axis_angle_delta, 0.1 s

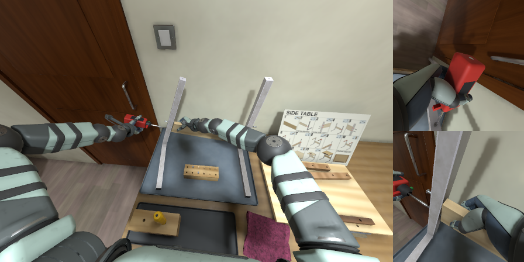R 629 162 165, -10 72 -68, 99 16 2, 10, tips 8 27 104, 18 48 104, 4 50 105, -10 51 103. L 633 370 202, 97 -23 -1, -6 -31 95, 27, tips 13 -14 104, 20 -53 106, 4 -54 104, -11 -61 100. Base. Head 6 48. Camera 134 10 701, 67 6 -74, 10 -100 0

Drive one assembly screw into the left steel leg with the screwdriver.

right position: -0.4 0.6 -0.1; rotation: 0.06 0.45 0.89 1.5; gripper: 0.0; thumb: 0.7 4.7 -3.3; index: -0.3 -2.7 -1.5; middle: 0.0 -1.6 -0.8; ring: 0.0 -0.5 -0.2
left position: 0.1 -0.5 0.1; rotation: -0.24 -0.76 -0.61 1.0; gripper: 0.0; thumb: 0.4 -5.1 -2.7; index: -0.5 3.2 -1.5; middle: 0.0 1.1 -0.5; ring: 0.0 0.9 -0.2
base: 0.0 0.0 0.0
